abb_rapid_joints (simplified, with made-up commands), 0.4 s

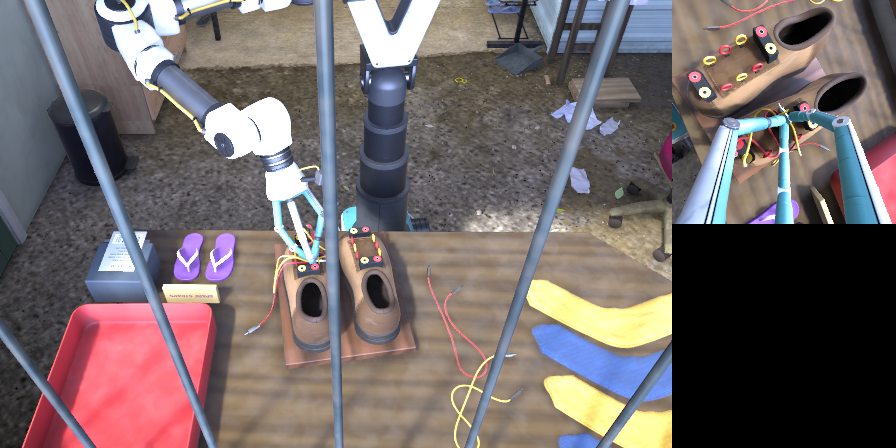R joints 93 74 -109 114 -103 50 -78, 506 -261 917, 38 22 -90, 52 -86 1, 5, tips 0 -4 198, 13 7 199, -7 4 199. Torso joints 401. Base. Camera 1298 -305 1835, -69 8 -72, 14 99 -2
MoveAbsJ [93.3,74.4,-108.7,114.2,-103.0,49.6,-77.7], v10, fine, tool0;
g_MoveTo 4.9;
Set_thumb [0.0,-4.0,198.2];
Set_index [12.6,7.4,198.9];
Set_middle [-6.8,4.1,199.1];
Set_torso [400.6];
Set_base [0.0,0.0,0.0];

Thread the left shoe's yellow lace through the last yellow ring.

MoveAbsJ [95.1,73.1,-107.8,115.0,-103.0,54.0,-77.1], v30, fine, tool0;
g_MoveTo 4.1;
Set_thumb [0.0,-4.4,199.1];
Set_index [13.3,7.8,198.1];
Set_middle [-5.7,1.8,198.2];
Set_base [0.0,0.1,0.0];
